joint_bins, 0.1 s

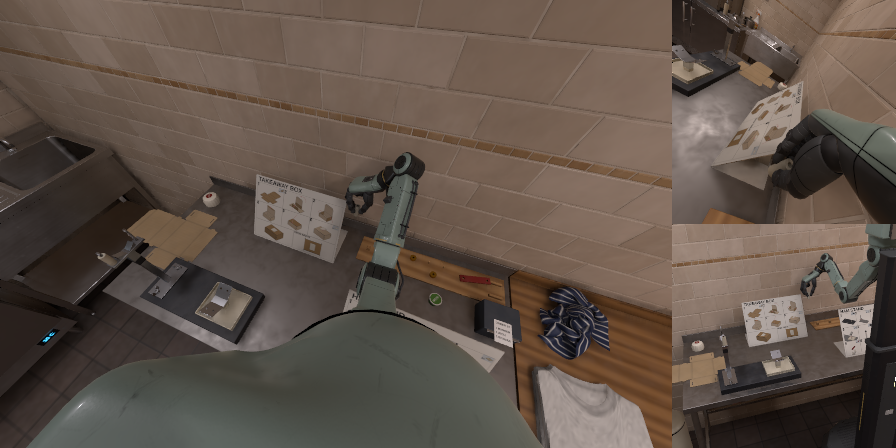R joints -5 36 85 42 -110 -60, 640 183 269, -5 4 -100, 9 100 4, 9, tips 19 40 148, 31 67 150, 7 70 149, -13 52 68. Torso joints 791. Base. Head 24 53. Camera 98 30 913, 55 24 -80, 41 -91 0

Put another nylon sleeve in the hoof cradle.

120 128 134 127 128 137 0 128 128 128 128 128 128 128 128 128 128 128 128 128 128 128 128 128 128
